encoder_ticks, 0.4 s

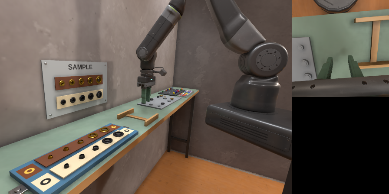R joints -45 46 99 0 36 12, 420 265 63, -1 0 -100, -53 85 0, 36. Torso joints 494. Base. Camera -217 654 244, 83 -51 -22, -51 -86 5
1542,2569,3171,2054,2454,2189,36,494,0,0,2048

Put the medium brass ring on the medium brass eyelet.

1709,2590,3118,2045,2486,2029,36,494,0,0,2048
